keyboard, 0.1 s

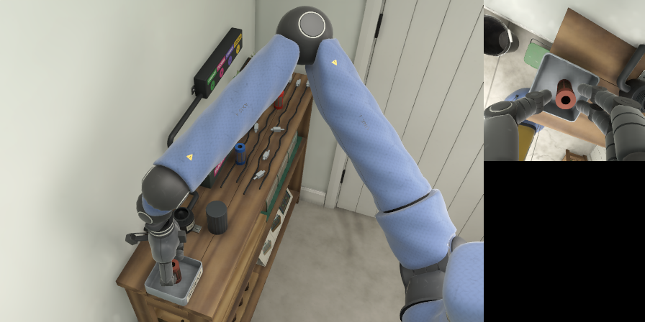R -183 1010 580, 1 100 3, -2 -3 100, 42, tips 0 -33 176, 15 31 178, -15 32 178. Base. Camera 1081, -1 73 68, 100 1 0

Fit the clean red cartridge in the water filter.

> r17 w1 x1
